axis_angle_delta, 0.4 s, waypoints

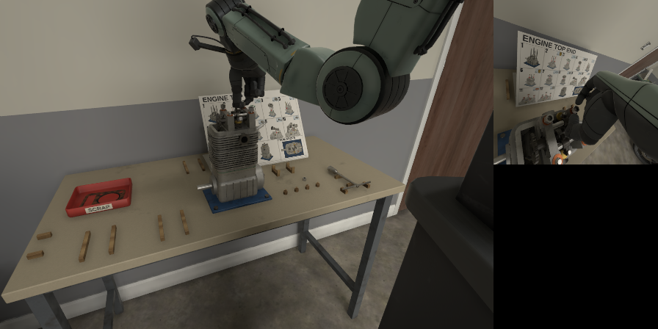R 528 285 1037, 1 0 -100, 93 -36 1, 13, tips 22 33 129, 24 78 131, 8 52 81, -13 49 72. Base. Camera -214 221 1218, 89 7 -45, 8 -100 -1

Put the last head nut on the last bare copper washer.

position: 0.0 -0.4 1.2; rotation: -0.20 0.58 0.79 2.6; gripper: 1.2; thumb: 0.0 0.1 0.0; index: 0.0 0.1 0.0; middle: 0.0 0.0 0.7; ring: 0.0 0.0 0.6
base: 0.0 0.0 0.0
